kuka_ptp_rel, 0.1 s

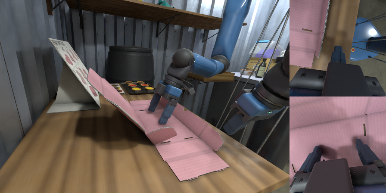R joints -30 5 96 -8 -81 21, 493 -13 839, 35 5 -93, 15 -99 0, 93. L joints 9 -20 124 27 -102 -84, 324 156 872, 8 -43 -90, -99 -16 -2, 0. Torso joints 719. Base. Camera 645 437 1068, -20 -92 -32, -98 19 7

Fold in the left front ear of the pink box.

R: GRIP(94.0)
L: GRIP(0.2)
